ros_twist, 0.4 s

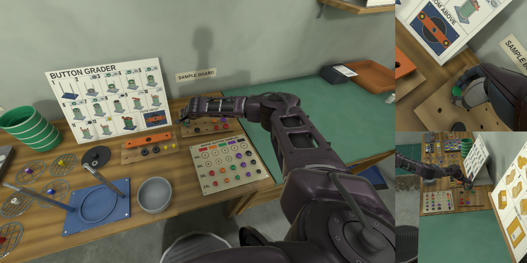R 611 -150 25, 0 0 -100, 100 8 0, 21, tips 13 23 105, 20 56 106, 6 57 106, -8 34 56, -18 33 50. Base. Head -20 51. Camera 123 -28 582, 59 -21 -78, -34 -94 0

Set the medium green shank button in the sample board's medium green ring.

twist: {linear: {x: -0.001, y: 0.000, z: -0.002}, angular: {x: 0.00, y: 0.00, z: 0.00}}
gripper: {position: 0.003}
thumb: {thumb_x: 0.000, thumb_y: 0.008, thumb_z: -0.004}
index: {index_x: 0.000, index_y: -0.006, index_z: -0.002}
middle: {middle_x: -0.001, middle_y: -0.007, middle_z: -0.003}
ring: {ring_x: 0.000, ring_y: 0.000, ring_z: 0.000}
little: {little_x: 0.000, little_y: 0.000, little_z: 0.000}
cmd_vel: {linear: {x: 0.000, y: 0.000}, angular: {z: 0.000}}
head: {pan: 0.00, tilt: 0.00}
